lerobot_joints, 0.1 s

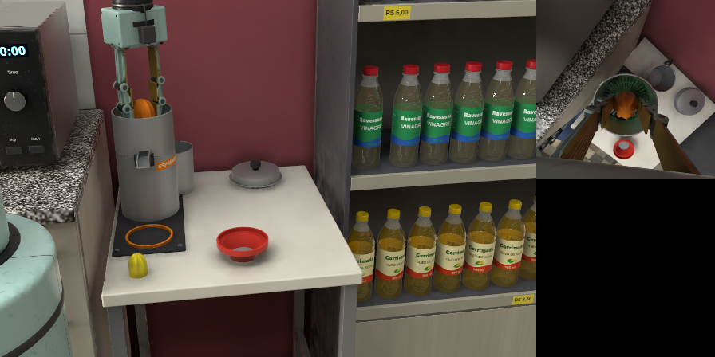R joints 17 40 106 0 34 130, 751 -220 257, -1 0 -100, 55 -84 0, 56. Torso joints 165. Camera -703 -308 703, 91 -13 -40, -14 -99 -1
{"j1.pos": 16.9, "j2.pos": 40.2, "j3.pos": 105.6, "j4.pos": -0.2, "j5.pos": 34.5, "j6.pos": 130.2, "grip.pos": 32, "t1.pos": 164.5}

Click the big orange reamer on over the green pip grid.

{"j1.pos": 16.9, "j2.pos": 41.0, "j3.pos": 106.1, "j4.pos": -0.2, "j5.pos": 32.9, "j6.pos": 130.2, "grip.pos": 27, "t1.pos": 164.6}
